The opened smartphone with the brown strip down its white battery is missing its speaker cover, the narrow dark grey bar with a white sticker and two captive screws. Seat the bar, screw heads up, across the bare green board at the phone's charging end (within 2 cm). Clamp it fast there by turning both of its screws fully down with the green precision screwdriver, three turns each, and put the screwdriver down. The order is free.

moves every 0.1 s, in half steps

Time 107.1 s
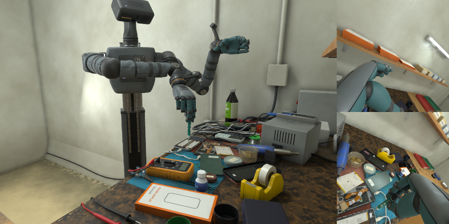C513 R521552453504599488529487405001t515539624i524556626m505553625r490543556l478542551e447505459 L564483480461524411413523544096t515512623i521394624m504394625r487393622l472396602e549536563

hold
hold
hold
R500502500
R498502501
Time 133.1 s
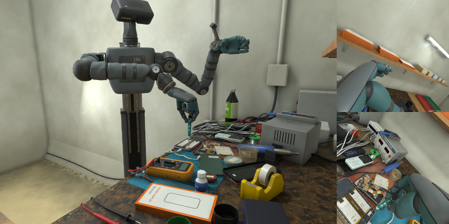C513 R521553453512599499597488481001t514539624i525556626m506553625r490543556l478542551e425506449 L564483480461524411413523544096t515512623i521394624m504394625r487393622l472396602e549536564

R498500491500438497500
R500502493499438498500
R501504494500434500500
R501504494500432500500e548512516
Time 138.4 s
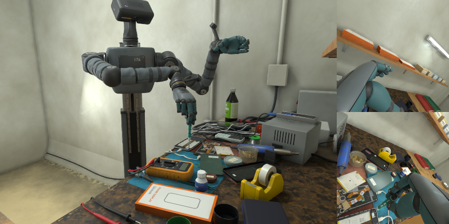C513 R521555454505599487529486405001t515539624i525556626m506553625r490543556l478542551e447513460 L564483480461524411413523544096t515512623i521394624m504394625r487393622l472396602e549535564

R499498498
R499490498501494502500
R498490497500460500500t499507498m500497499
R494496495502424499500t499505498i498495498m500498499e430488458
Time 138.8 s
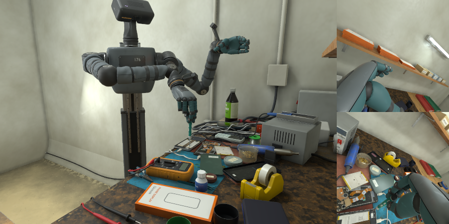C513 R521553454507599488548486413001t515538624i525556626m506553625r490543556l478542551e444512458 L564483481461524411413523544096t515512623i521394624m504394625r487393622l472396602e549536564

R492502493502406499500t499506498r500499500e413486455
R492502493500404500500t499507498
R495502494500410500500t500508497i498494498m500497499
R499502496502418499500t500509497e458464484
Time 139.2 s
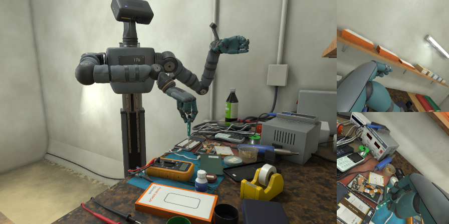C513 R520553454512599496592487464001t514539624i525556626m506554625r490542556l478542551e427510450 L564483480461524411413523544096t515512623i521394624m504394625r487393622l472396602e549536564

R499502496502426499500r500501500e476438488
R498500491502438499500e491452494
R499500488500444500500
R498502491500444500500
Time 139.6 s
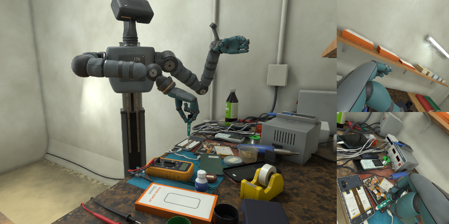C513 R520553453513599502599487509001t514539624i525556626m506554625r490543556l478542551e424503449 L564483480461524411413523544096t515512623i521394624m504394625r487393622l472396602e549535564

R501504494500440500500e524530509
R502504493500436500500
R502504493502440499500
R499504496500462497500
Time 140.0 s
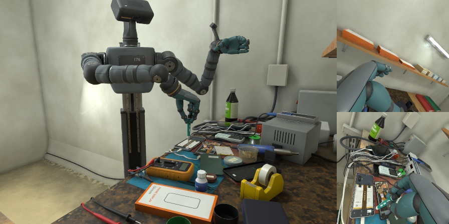C513 R520553453511599509586486549001t514539624i525556626m506554625r490543556l478542551e433509452 L564483480461524411413523544096t515512623i521394624m504394625r487393622l472396602e549536564

R499504496499486498500
Rt499506498r500500499
Rt499505499i499495498m500498499
Rr500499500
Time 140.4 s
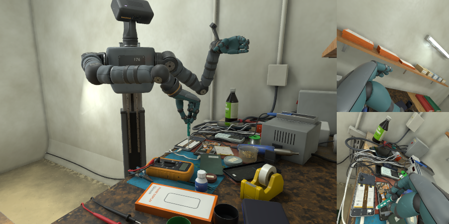C513 R520553453511599508585486552002t514538624i525556626m506554625r490543556l478542551e435510453 L564483480461524411413523544096t515512623i521394624m504394625r487393622l472396602e549536564

R504506495r500499501l500500501
R505508494t500506498
R504512495t502506498i498495498m500497498
R502512496
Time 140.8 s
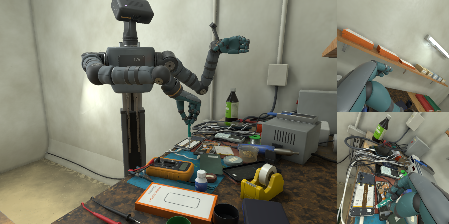C513 R521555452511599508585487552002t515538624i525556626m506553625r490542557l478542552e436510453 L564483480461524411413523544096t515512623i521394624m504394625r487393622l472396602e549536564

hold
hold
R499500496
R499494496t500506498m500498499
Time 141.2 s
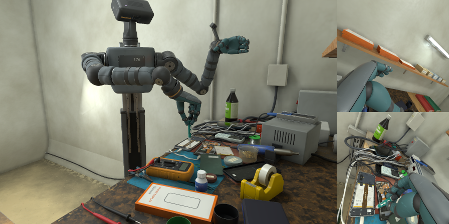C513 R521555452511599508585487552002t515538624i525556626m506553625r490542557l478542552e436511453 L564483480461524411413523544096t515512623i521394624m504394625r487393622l472396602e549536564

R501492494
R501494494
hold
hold
hold
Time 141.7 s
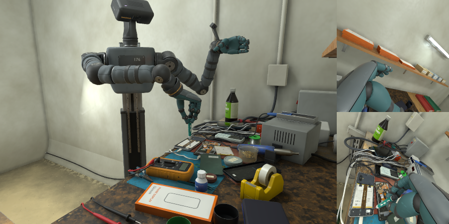C513 R521553452511599508585487551002t515538624i525556626m506553625r490542557l478542552e436510453 L564483480461524411413523544096t515512623i521394624m504394625r487393622l472396602e549536564

R496506495t499506498
R494510492
R495514494
R499512496
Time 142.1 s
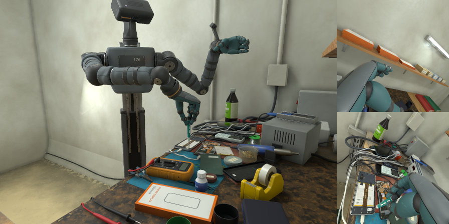C513 R520555452511599508585486551002t515538624i525556626m506553625r490542557l478542552e435511453 L564483480461524411413523544096t515512623i521394624m504394625r487393622l472396602e549536564

R500508497
hold
R501506494i498494498
Rt499507497
Rt499509497i498493498m500497499r500501499l501500499
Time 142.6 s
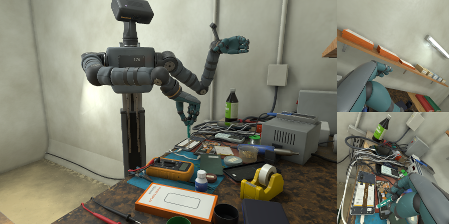C513 R520555452511599508585486551002t515538624i525556626m506553625r490542557l478542552e435511453 L564483480461524411413523544096t515512623i521394624m504394625r487393622l472396602e549536564

R499506496500504500500e490490493
R499506496498528501500l500500499
R498506497500554503500
R494506499500560500500
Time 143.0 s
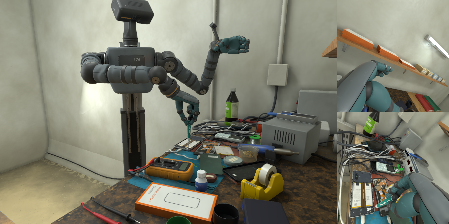C513 R520555451511599505593488533001t514538624i525555626m506554625r490543556l478542551e429508451 L564483480461524411413523544096t515512623i521394624m504394625r487393622l472396602e549536564

R496506501502558499500
R497506502502554499500
R498508504501552502500t502509497m499496498e492466496 Le494504502
R497508502501550502500e497500500 Le494506502
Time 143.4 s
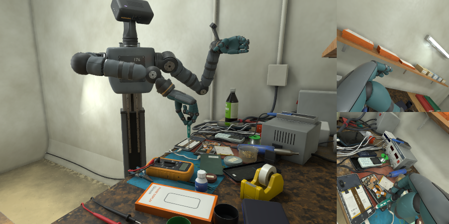C513 R520555453513599500599487493001t514538624i525555626m506553625r490543556l478542551e424500449 L564483480461524411413523544096t515512623i521394624m504394625r487393622l472396602e549536564

R500506500500556500500e504518502
R499506498500566500500
R500506500500570500500
R503506500499570498500e548526516
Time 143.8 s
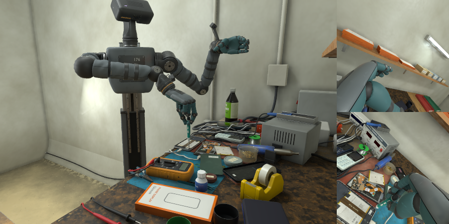C513 R520555453512599495586487450001t514539624i525555626m505553625r490543556l478542551e428504450 L564483480461524411413523544096t515512623i521394624m504394625r487393622l472396602e549536564

R504506502500570500500
R502506503500572500500
R501506502500570500500
R501506502500570500500
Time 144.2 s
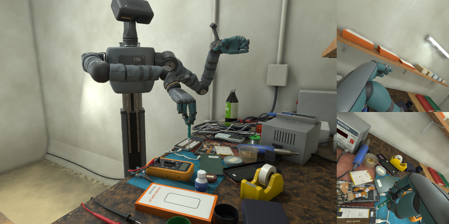C513 R520555454508599489550487414001t514539624i525555626m505553625r490543556l478542551e440508455 L564483480461524411413523544096t515512623i521394624m504394625r487393622l472396602e549536564

R500506500500550500500
R499506498500522500500
hold
Rt500508498
